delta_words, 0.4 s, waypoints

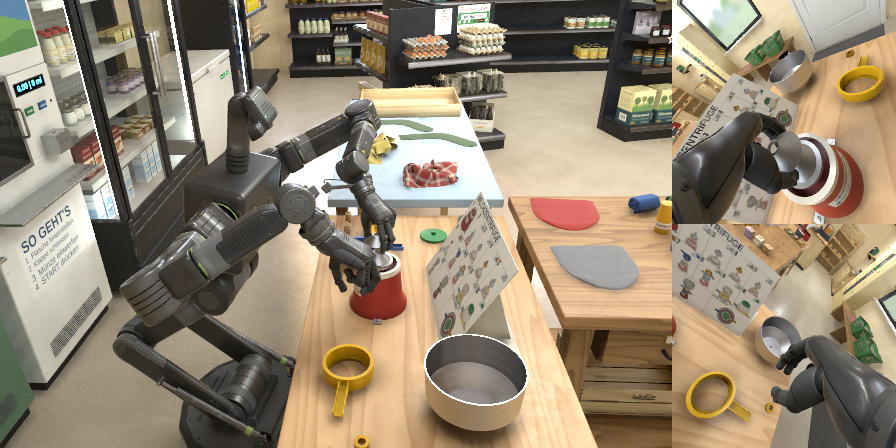R 10 621 901, 0 100 0, 100 0 -8, 26, tips 15 26 124, 24 67 126, 6 67 125, -10 40 66, -21 39 60. L 80 732 1253, 6 99 -9, -58 10 81, 44, tips 15 -17 124, 24 -78 125, 6 -73 124, -10 -42 56, -22 -42 51. Base. Camera 922, -2 47 88, 100 4 0

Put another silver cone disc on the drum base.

R open 1t500499500i500501500r500500500l500500500 L right 1 down 3 close 15t501490499i499508499m499501501r499499499l500500500 B500500500
